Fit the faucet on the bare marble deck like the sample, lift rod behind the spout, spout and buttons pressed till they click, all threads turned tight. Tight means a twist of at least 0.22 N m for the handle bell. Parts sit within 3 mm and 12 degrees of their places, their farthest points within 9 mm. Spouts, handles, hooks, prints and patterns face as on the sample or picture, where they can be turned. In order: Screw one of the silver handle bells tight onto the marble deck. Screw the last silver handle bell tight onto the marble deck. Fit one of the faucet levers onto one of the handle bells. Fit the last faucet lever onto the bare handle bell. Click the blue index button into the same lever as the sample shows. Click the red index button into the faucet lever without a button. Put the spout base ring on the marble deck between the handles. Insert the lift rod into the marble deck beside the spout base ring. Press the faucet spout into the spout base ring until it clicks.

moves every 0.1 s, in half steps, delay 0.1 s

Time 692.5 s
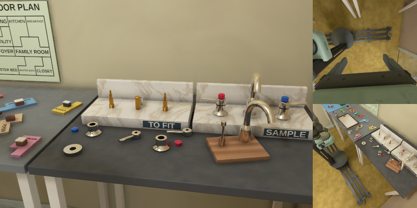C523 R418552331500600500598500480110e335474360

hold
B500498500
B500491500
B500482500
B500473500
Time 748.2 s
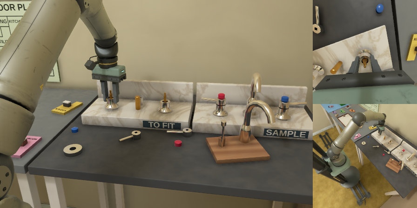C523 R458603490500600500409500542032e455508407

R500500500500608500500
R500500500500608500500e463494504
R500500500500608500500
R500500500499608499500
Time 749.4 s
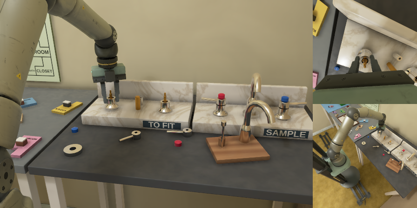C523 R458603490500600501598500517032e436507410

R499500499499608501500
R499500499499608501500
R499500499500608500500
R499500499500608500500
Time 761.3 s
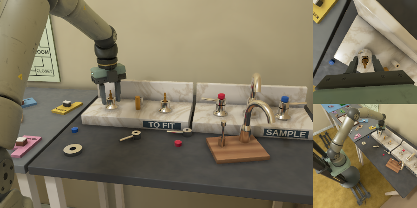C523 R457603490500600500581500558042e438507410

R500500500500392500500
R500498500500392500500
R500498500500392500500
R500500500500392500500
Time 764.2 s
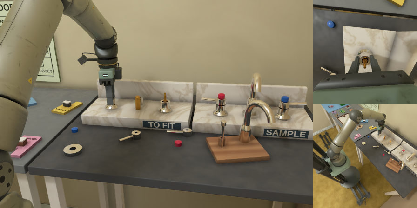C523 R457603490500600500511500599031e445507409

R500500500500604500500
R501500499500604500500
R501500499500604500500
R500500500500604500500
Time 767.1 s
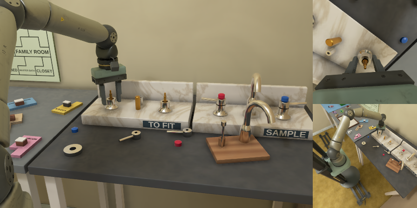C523 R458604490500600500412500452045e415517416

hold
hold
R500480500e494496497
R500460500
R500442500
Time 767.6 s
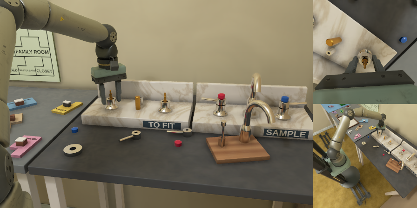C523 R458602490500600500412500453045e414517415

R503438497500496500500
R509448484500484500500
R515466473500470500500
R522484463499464499500
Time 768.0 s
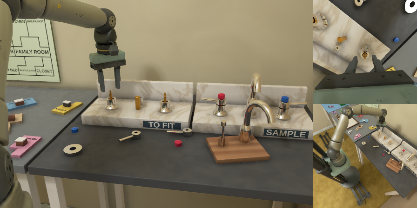C523 R458590489500600500415500448045e415511412

R526496458499464499500
R527506457500464500500
R527510457500466500500
R527512457499466501500
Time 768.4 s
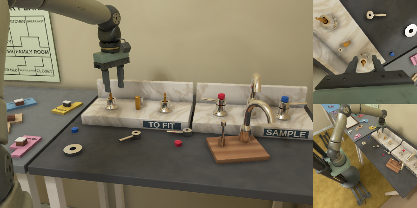C523 R464588480500600500432500427045e417504407

R524514457499464501500
R526516458500464500500
R524516460500466500500
R524518460500464500500
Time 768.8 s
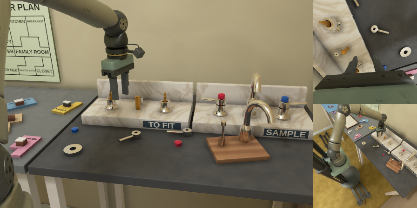C523 R470591471500600500454500411045e421499402

R524520460500464500500e512488487
R523524461500464500500e512490490
R522526463499466499500
R525526463500466500500
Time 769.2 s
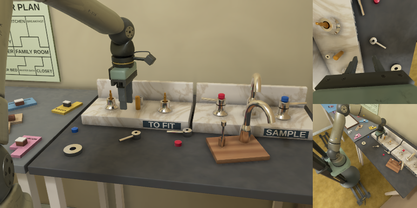C523 R475596462500600500480500402045e424496399

R523528464500464500500
R520532467500464500500
R516536471500466500500
R512536478500472500500
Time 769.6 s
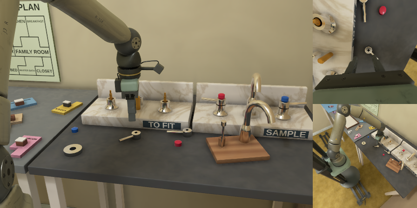C523 R479602455500600500503500400045e430494398

R507534487500480500500
R501520496500488500500
R501506501
R500500500
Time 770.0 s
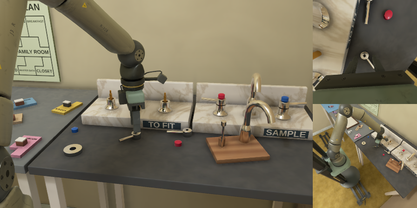C523 R482609451500600500523500403045e433495399

hold
R500502500
R500516500
R500532500
R500536500
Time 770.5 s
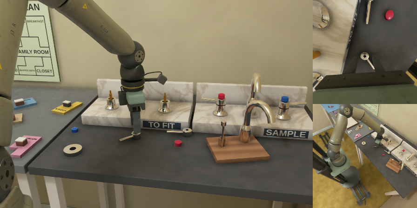C523 R482611451500600500523500403045e433496399

R501532501
R499520501
hold
hold
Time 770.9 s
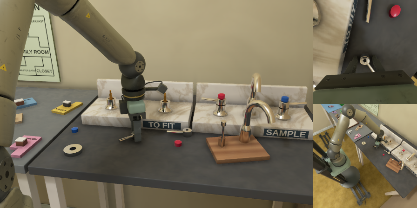C523 R482617451500600500523500403045e434499403

R501498499500500500460
R501500499500500500460
R500500500500500500470
hold
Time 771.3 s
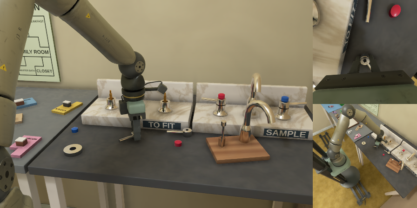C523 R482617451500600500523500403027e434499402

hold
hold
R501488501500494500500
R501476501500486500500
R504470504500476500500
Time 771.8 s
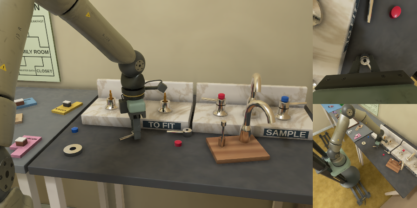C523 R482615452500600500526500404027e434498402

R506472508499468499500
R509474511499466499500
R510476512500464500500
R512476514501464501500
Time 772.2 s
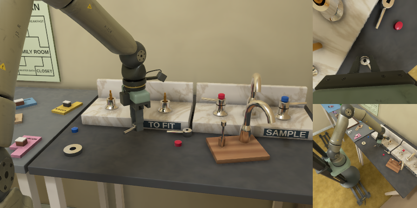C523 R483610453501600500548500412027e436496399

R513476515500464500500
R513478515500464500500
R513480515500464500500
R513480515500464500500
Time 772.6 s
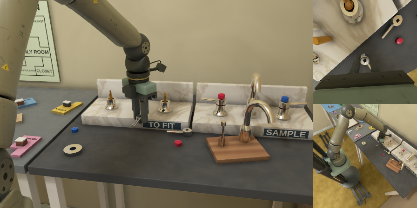C523 R486605457500600500571500429027e439495398

R513480515500464500500
R513480518500464500500
R515480517500464500500
R513482518500464500500
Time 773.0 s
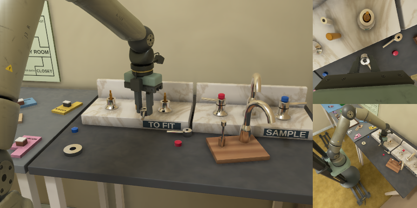C523 R489601460500600500586500448027e443495397

R515482517500464500500
R513482518500464500500
R515482517500466500500
R513482518500464500500
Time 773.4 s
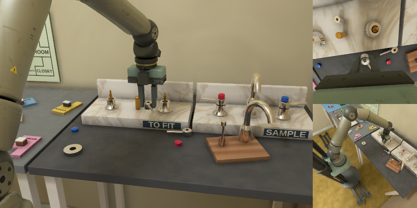C523 R492596464500600500597500477027e446496398

R516484518500464500500e510508507
R516484518500464500500
R516484518500464500500
R516484518500464500500
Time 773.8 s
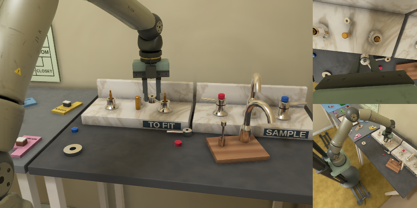C523 R495593468500600500600500505027e449497399

R515484519500466500500
R515486519500466500500
R515486519500464500500
R517486519501464499500
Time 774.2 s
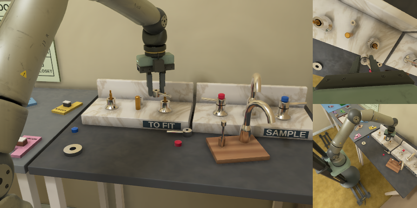C523 R498590472500600500596500528027e453500400

R517486519501464499500
R517488519500464500500
R516492521500464500500
R518496522500464500500
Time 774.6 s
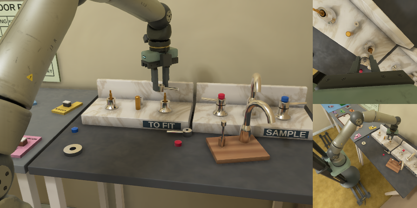C523 R502587477500600500583500556027e457503402

R516500521500464500500
R513510515500470500500
R507516507501478501500
R502512504501488501500
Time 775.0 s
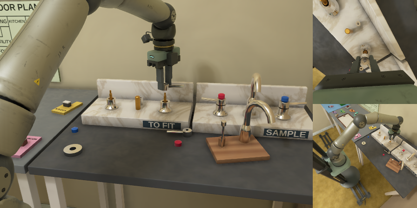C523 R505588481500600500566500575027e462507404

R500504500500496500500
hold
R500500500
hold
R500504500
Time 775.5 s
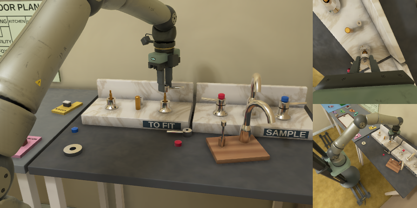C523 R505589481500600500564500577027e462508404

R499508499500502500500
R499510499
R499510501
R500510500
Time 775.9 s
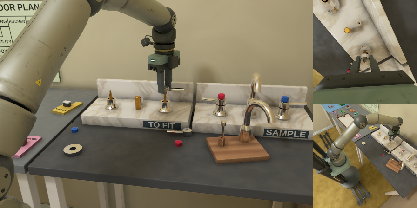C523 R505591481500600500564500577027e462508405

R500510500
R500514500
R500520500
R500524500
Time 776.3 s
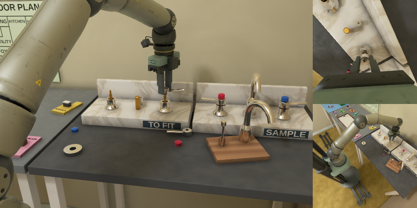C523 R505591481500600501564499577027e462508405

R500526500
R500500500
hold
hold
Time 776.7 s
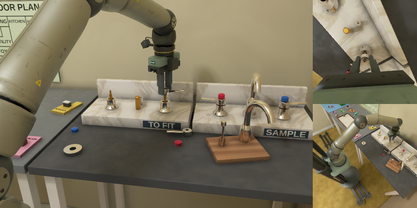C523 R505592481500600500564500577027e463509405

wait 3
R500500500
R500504500
R500508500
R499514499
R499518499
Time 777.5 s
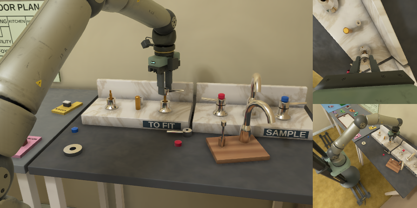C523 R505592481500600501564500577027e463509405

R499522499
R500526500
R500500500
hold
